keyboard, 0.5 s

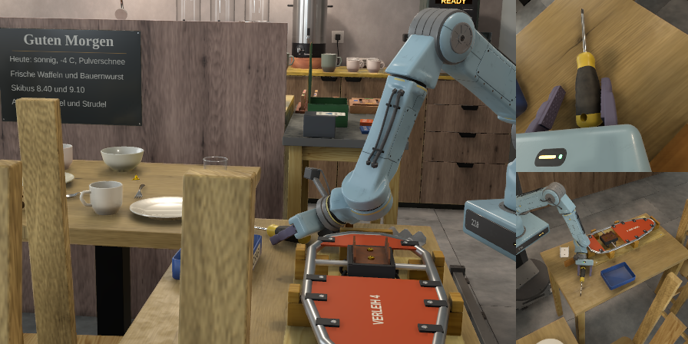R 84 440 1455, -64 55 53, 63 0 77, 58. Base. Camera 445, 0 21 98, 100 -2 0

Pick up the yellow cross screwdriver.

> a3 r1 s4 x49
